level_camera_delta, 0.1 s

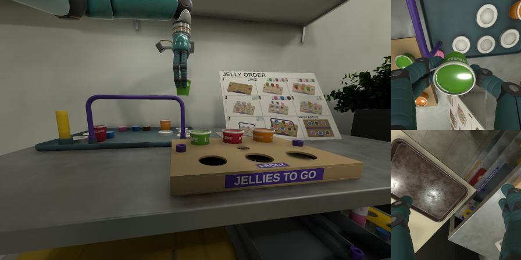R 371 -120 1, 0 100 0, -73 0 68, 126, tips 0 -75 146, 12 74 147, -12 74 147. L -46 -76 500, 0 100 0, 2 0 100, 38, tips 0 28 145, 12 -26 146, -12 -29 146. Base. Head 43 9. Camera 121, 0 16 99, 100 0 0

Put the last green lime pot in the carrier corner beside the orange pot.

R500500500 L543504464499500500485t500488496i500507498m500512497 B500500500
